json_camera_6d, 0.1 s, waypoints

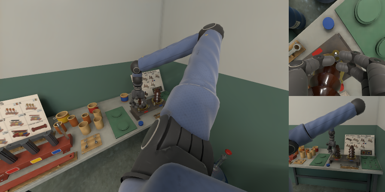R -52 96 855, -1 85 53, -99 -8 12, 5, tips 0 -16 159, 15 13 161, -15 8 160. Base. Head -68 32. Camera 641, 0 -85 -53
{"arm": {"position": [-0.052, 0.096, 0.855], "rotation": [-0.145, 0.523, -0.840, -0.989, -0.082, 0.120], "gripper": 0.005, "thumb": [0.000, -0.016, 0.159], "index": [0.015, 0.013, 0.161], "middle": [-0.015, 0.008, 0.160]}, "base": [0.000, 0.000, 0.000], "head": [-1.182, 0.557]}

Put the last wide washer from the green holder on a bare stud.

{"arm": {"position": [-0.049, 0.105, 0.861], "rotation": [-0.146, 0.523, -0.840, -0.989, -0.082, 0.121], "gripper": 0.000, "thumb": [0.000, -0.014, 0.158], "index": [0.015, 0.009, 0.158], "middle": [-0.015, 0.009, 0.159]}, "base": [0.000, 0.000, 0.000], "head": [-1.180, 0.558]}
